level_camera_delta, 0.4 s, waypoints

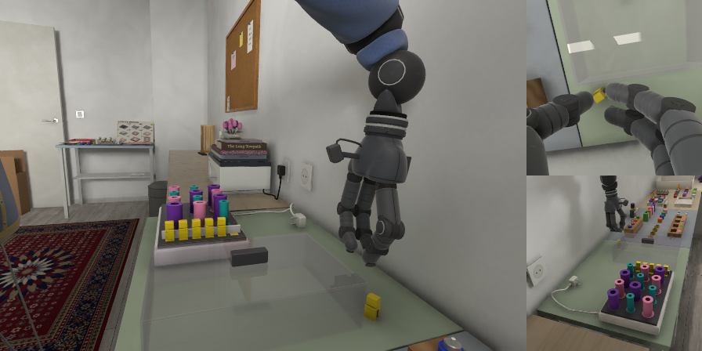R 165 189 427, -11 99 -3, -10 2 100, 13, tips 0 -36 172, 15 -1 170, -15 -1 170. Base. Camera 301, 1 18 98, 100 -4 0

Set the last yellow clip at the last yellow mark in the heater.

R527552492494542500501t500500500i500500500m500500500 B500500500
